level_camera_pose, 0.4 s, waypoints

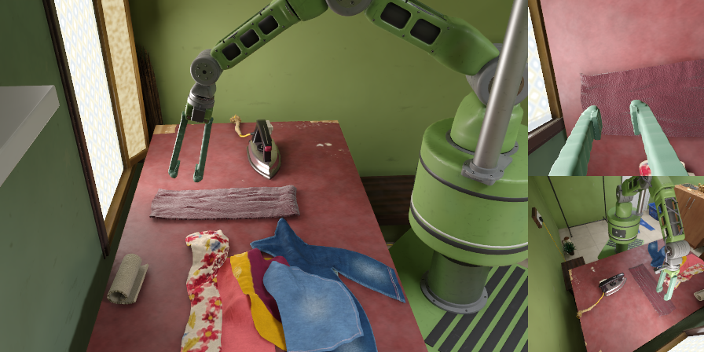R -226 742 1194, -26 97 0, 97 26 4, 44. Camera 1638, 0 54 84, 100 1 0
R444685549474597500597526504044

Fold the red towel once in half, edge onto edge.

R480683550488599500599512504037
